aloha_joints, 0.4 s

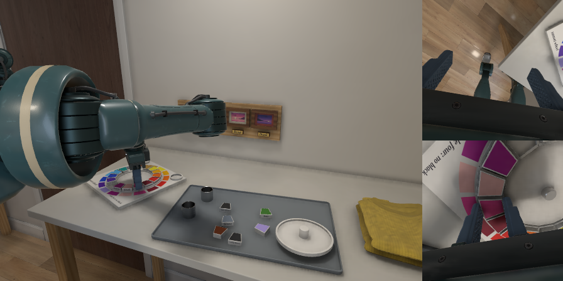R joints 79 45 -93 99 -100 80 -55, 463 -203 33, 1 0 -100, 94 35 1, 30. L joints 103 35 -93 89 -79 95 -126, 498 161 222, 0 0 -100, 0 -100 0, 110. Torso joints 395. Base. Camera -356 -425 450, 95 -2 -32, -3 -100 -2
[1.799, 0.616, -1.616, 1.558, -1.386, 1.660, -2.195, 1.00, 1.372, 0.790, -1.621, 1.736, -1.746, 1.402, -0.967, 0.28, 0.395, 0.000, 0.000, 0.000]

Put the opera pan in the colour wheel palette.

[1.799, 0.616, -1.616, 1.557, -1.386, 1.660, -2.195, 1.00, 1.369, 0.789, -1.622, 1.735, -1.750, 1.398, -0.966, 0.41, 0.395, 0.000, 0.000, 0.000]
